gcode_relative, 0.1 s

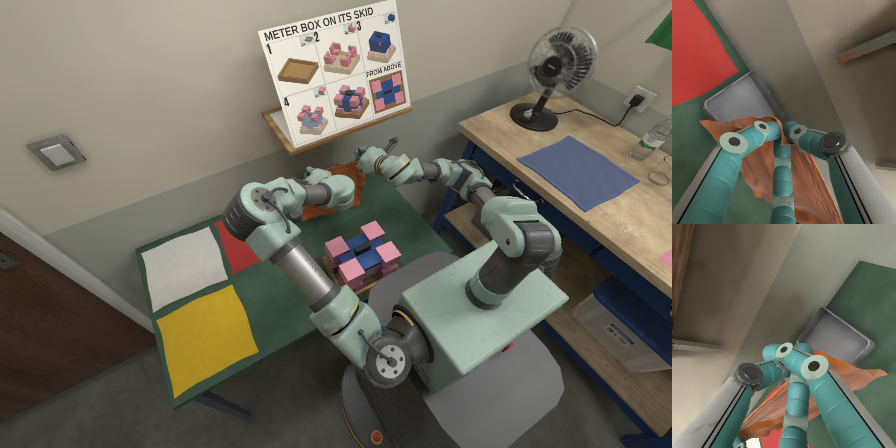R 623 -101 261, 89 0 -46, -46 0 -89, 17, tips 0 12 140, 1 -15 142, 22 6 134. L 621 88 247, 84 0 -54, 54 0 84, 1, tips 0 7 148, 7 -6 148, -7 -6 148. Base. Camera -51 368 993, 51 -29 -81, -50 -87 0

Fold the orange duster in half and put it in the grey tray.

T1 G91 G1 X3.3 Y0.2 Z0.0 A0.0 B0.0 C0.0 S42.1
T2 G91 G1 X2.5 Y0.6 Z-0.6 A0.0 B0.0 C0.0 S0.0
